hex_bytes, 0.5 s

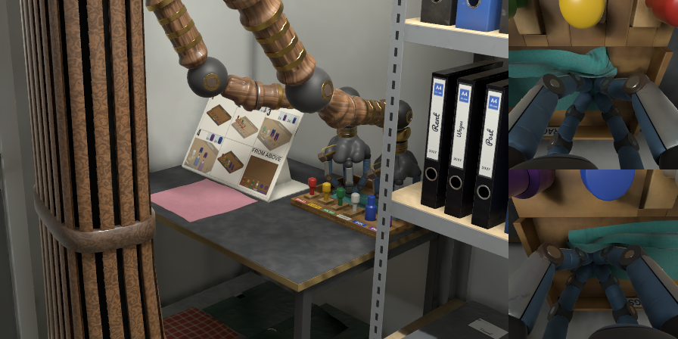R 412 815 1994, 8 99 7, 5 -8 100, 4, tips 0 -12 177, 11 0 177, -1 12 177, -13 0 177. L 291 812 2126, 8 99 7, -100 8 4, 11, tips 0 15 179, 16 0 179, 0 -16 178, -16 0 179. Base. Camera 841, 0 33 94, 100 -1 0

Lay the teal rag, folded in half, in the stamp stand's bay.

6B994882D7717717FEF8C8007EF80C82280580D80D8208117CD80081B6D86D1837800800800ECA800800800800800800800800800800800800800800800
